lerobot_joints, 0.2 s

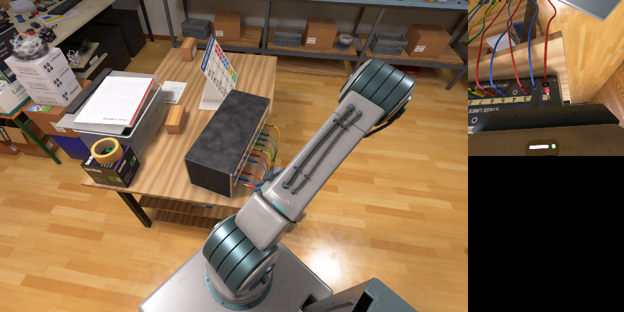R joints 93 54 13 130 -109 -28 0, 240 -287 834, 57 24 -78, -39 92 0, 13. Torso joints 610. Base. Head -44 52. Camera -22 97 1614, 44 -43 -79, -70 -72 0
{"j1.pos": 93.3, "j2.pos": 53.7, "j3.pos": 12.6, "j4.pos": 130.3, "j5.pos": -108.5, "j6.pos": -27.7, "j7.pos": -0.1, "grip.pos": 11, "t1.pos": 609.7, "forward.pos": 0.0, "left.pos": 0.0, "turn_left.pos": 0.0, "pan.pos": -44.2, "tilt.pos": 51.9}

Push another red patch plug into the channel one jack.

{"j1.pos": 93.7, "j2.pos": 57.1, "j3.pos": 14.8, "j4.pos": 129.3, "j5.pos": -105.5, "j6.pos": -24.3, "j7.pos": -3.3, "grip.pos": 0, "t1.pos": 609.8, "forward.pos": 0.0, "left.pos": 0.0, "turn_left.pos": 0.0, "pan.pos": -44.2, "tilt.pos": 51.9}
